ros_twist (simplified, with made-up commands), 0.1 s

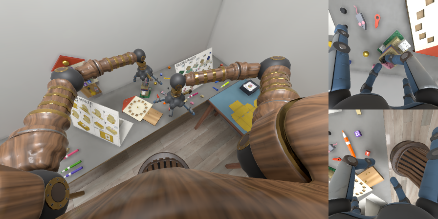R 483 -150 159, 0 0 -100, -87 50 0, 71, tips 0 -45 179, 146 0 158, 0 45 179, -146 0 157. L 811 14 125, 11 -6 -99, -94 33 -12, 20, tips 0 21 177, 127 0 172, 0 -19 178, -116 0 177. Base. Camera 104 -13 857, 48 -9 -87, -18 -98 0

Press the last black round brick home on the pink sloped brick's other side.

right_twist: {linear: {x: 0.000, y: 0.000, z: 0.000}, angular: {x: 0.00, y: 0.00, z: 0.00}}
right_gripper: {position: 0.071}
right_thumb: {thumb_x: 0.000, thumb_y: 0.000, thumb_z: 0.000}
right_index: {index_x: 0.000, index_y: 0.000, index_z: 0.000}
right_middle: {middle_x: 0.000, middle_y: 0.000, middle_z: 0.000}
right_ring: {ring_x: 0.000, ring_y: 0.000, ring_z: 0.000}
left_twist: {linear: {x: -0.072, y: 0.079, z: 0.087}, angular: {x: 0.03, y: 0.08, z: -0.01}}
left_gripper: {position: 0.022}
left_thumb: {thumb_x: 0.000, thumb_y: 0.000, thumb_z: 0.000}
left_index: {index_x: 0.000, index_y: 0.000, index_z: 0.000}
left_middle: {middle_x: 0.000, middle_y: 0.000, middle_z: 0.000}
left_ring: {ring_x: -0.023, ring_y: 0.000, ring_z: -0.012}
cmd_vel: {linear: {x: 0.000, y: 0.000}, angular: {z: 0.00}}
